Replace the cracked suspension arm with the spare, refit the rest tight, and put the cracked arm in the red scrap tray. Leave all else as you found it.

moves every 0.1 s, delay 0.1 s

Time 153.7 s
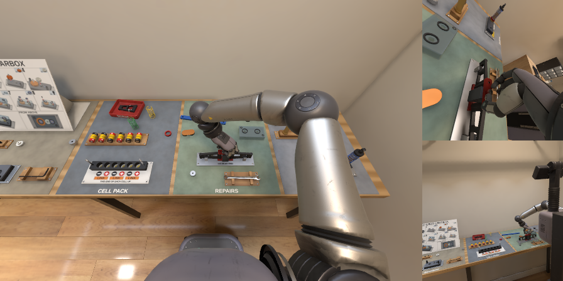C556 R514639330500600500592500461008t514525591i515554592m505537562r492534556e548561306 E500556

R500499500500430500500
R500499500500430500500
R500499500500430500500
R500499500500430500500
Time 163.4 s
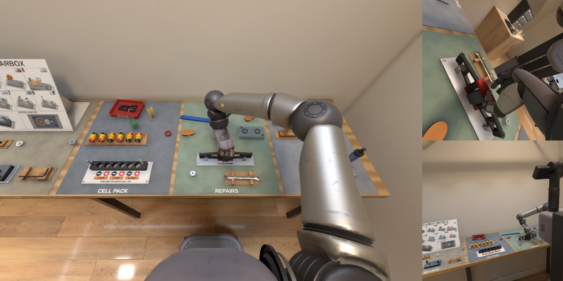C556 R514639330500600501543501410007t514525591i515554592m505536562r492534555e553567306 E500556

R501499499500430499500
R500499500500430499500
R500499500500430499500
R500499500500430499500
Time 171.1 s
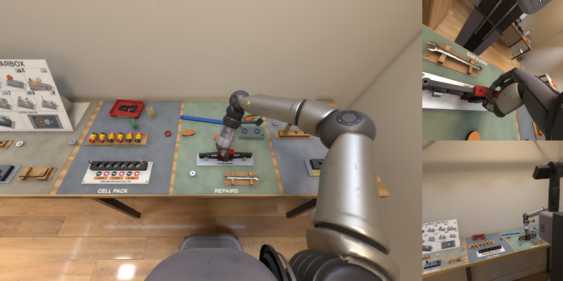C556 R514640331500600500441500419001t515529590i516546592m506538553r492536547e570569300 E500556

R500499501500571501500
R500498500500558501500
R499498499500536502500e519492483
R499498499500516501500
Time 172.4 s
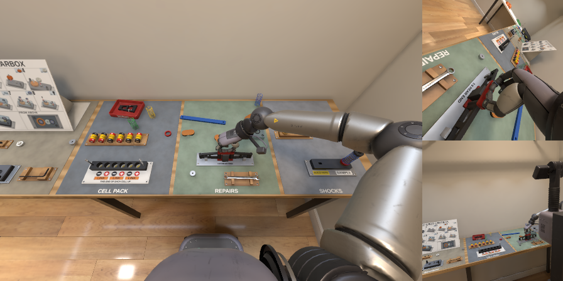C556 R514639331500600500400500499002t514528591i516547593m506538553r492536548e586563289 E500556

R498497500501478500500t500495500i500504499
R499500498500457499500t500498500i499505499m500499504r500499503
R498500498500441500500m500499506r500499504
R498500498500434500500m500498506r500499504
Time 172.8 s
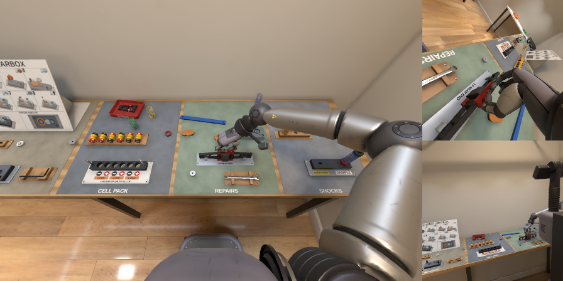C556 R514639331500600501402500479008t514524590i515552592m506537553r492536548e584565291 E500556

R498499498500431501500m500500505r500499505
R498499498500431500500m500500504r500499504
R499499498499431500500
R499499498500431499500r500500502
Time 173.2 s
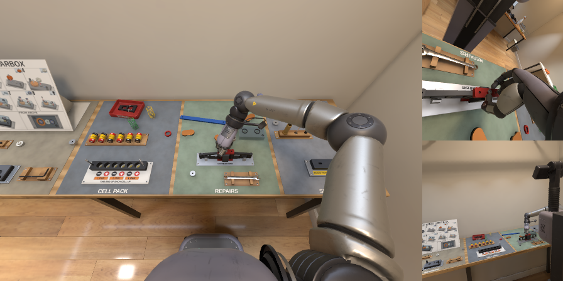C556 R514639331500600501445500417008t514525590i515554592m506536560r492534554e570569300 E500556

R500499498500431499500
R500499498500431499500
R500498498500431499500
R500498498500431500500
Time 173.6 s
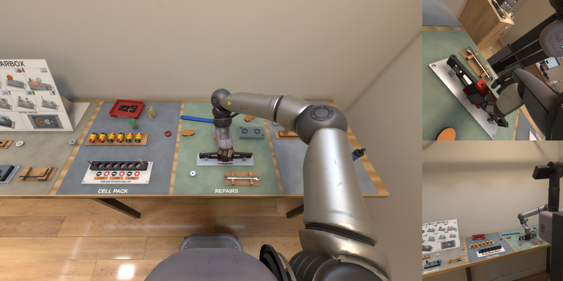C556 R514639330500600501521501402008t514525590i515554592m506536562r492534555e556569305 E500556

R501498499500432500500
R501499499500432499500
R500499499500432499500
R500499499500431499500
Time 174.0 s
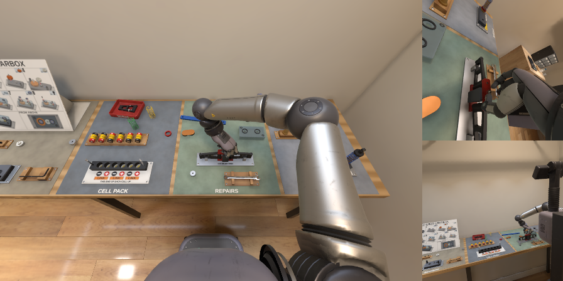C556 R514639330499600501585501447008t514525590i515554592m506536562r492534556e550564306 E500556

R500499500500431500500
R501499500500431500500
R500499500500431500500
R500499500500432499500e530483487
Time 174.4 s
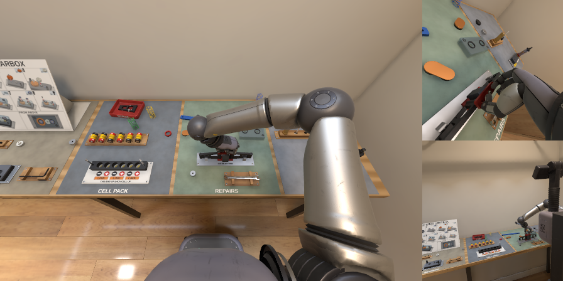C556 R515639331499600500597501524008t514525590i515554592m506536562r492534556e553557304 E500556

R499499500500432499500
R499499500500432500500
R499499500500431500500
R499499499501431500500
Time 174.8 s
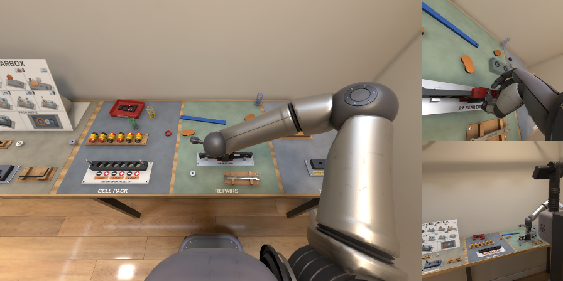C556 R515638331500600500551501586008t514525590i515554592m506536562r492534556e564551300 E500556

R498499499501431500500
R498499499501431500500e532490474
R497499499500431500500
R497499500501431500500
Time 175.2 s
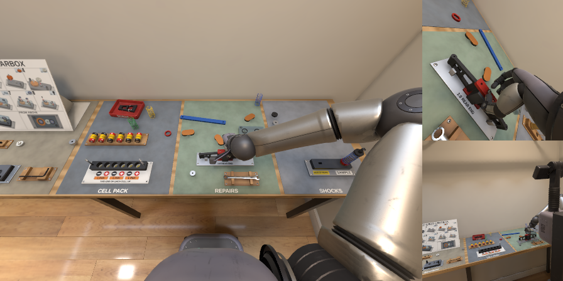C556 R514639331500600500474500597008t514525590i515554592m506536562r492534556e577548291 E500556

R497499500501431501500
R497498500501431501500
R498497499500431501500
R499498498499431500500
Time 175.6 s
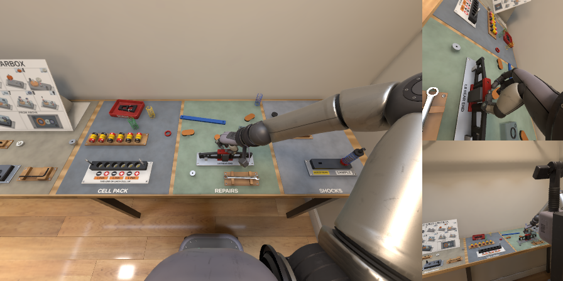C556 R514639332500600501413499549008t514525590i515554592m506536562r492534556e569538290 E500556

R500499497499431499500e461511521
R499500496499431499500
R499499496499431499500
R498499496499432499500e464522519
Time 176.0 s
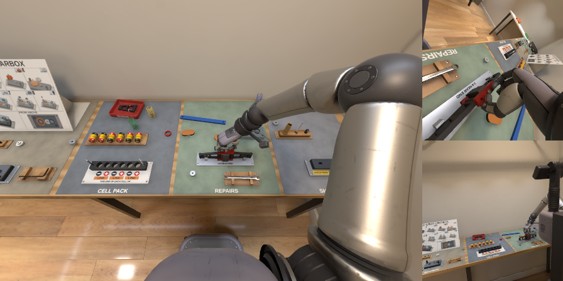C556 R514638332500600501404500471008t514525590i515554592m506536562r492534556e555539297 E500556

R499499497499432499500e462521516
R499499497499432499500
R499499497499432500500
R500499498499432500500
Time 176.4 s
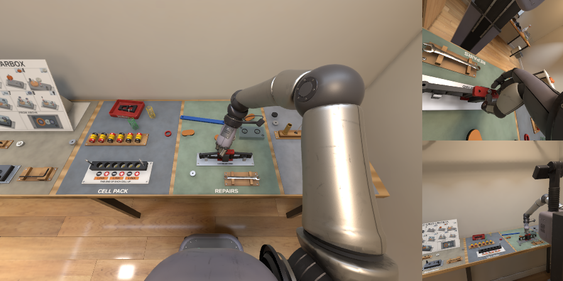C556 R514639331500600501454501411008t514525590i515554592m506536562r492534556e544546302 E500556

R500499498500431500500e477509503
R500499498500435499500e492508502
R500501499500454499500e502509503
R500502500501475500500
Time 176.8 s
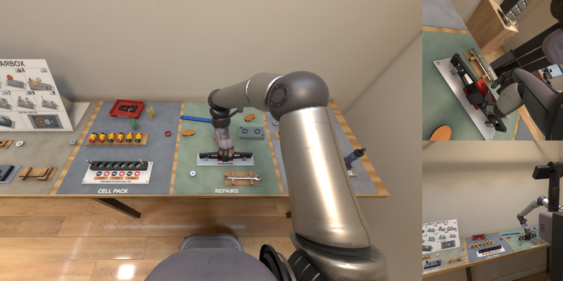C556 R514639330499600500531500405008t514525590i515554592m506536562r492534556e536550303 E500556

hold
hold
hold
hold
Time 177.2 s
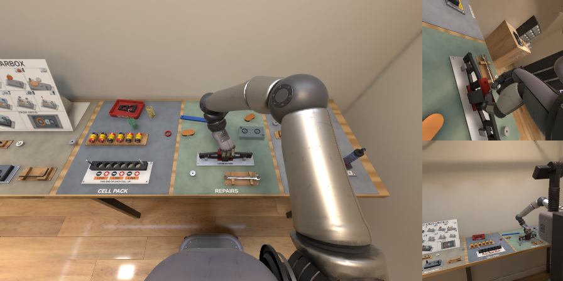C556 R514639330499600500551500414008t514525590i515554592m506536562r492534556e537551304 E500556

R500500499500501499500
R500500500500504499500
R500500500500519499500
R499499500500536500500
R499499500500549500500
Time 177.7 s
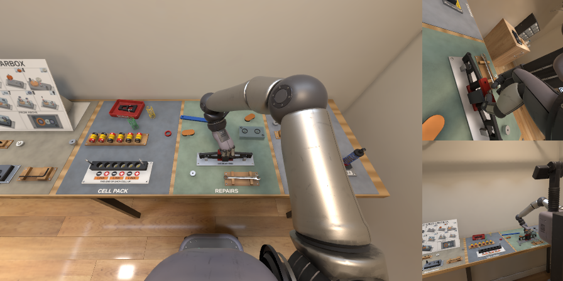C556 R514639330500600500545500411008t514525590i515554592m506536562r492534556e537552304 E500556

R499499500500552500500
R500499500500538500500
R500499499500521500500
R499499499
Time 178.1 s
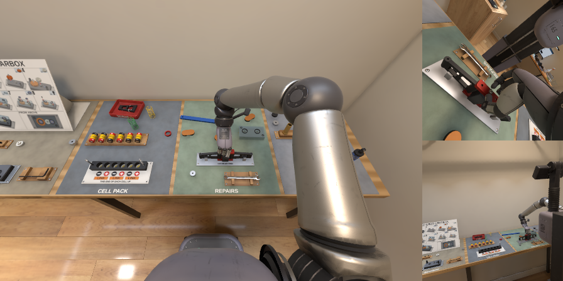C556 R514639331500600500493500400008t514525590i515554592m506536562r492534556e544553304 E500556

hold
hold
hold
Rt501505500i501495500
hold
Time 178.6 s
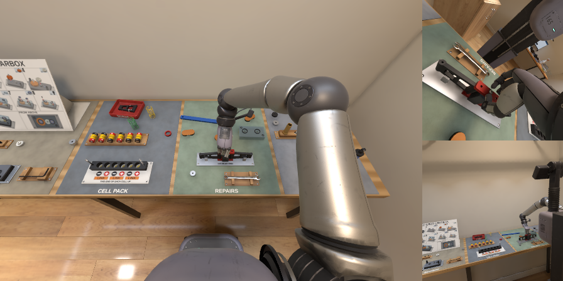C556 R514639331500600500486500401008t514525590i515554592m506536562r492534556e545552304 E500556

hold
Rt500502500i500495500
Rt500496500i500495500
Rt500498500i500499500
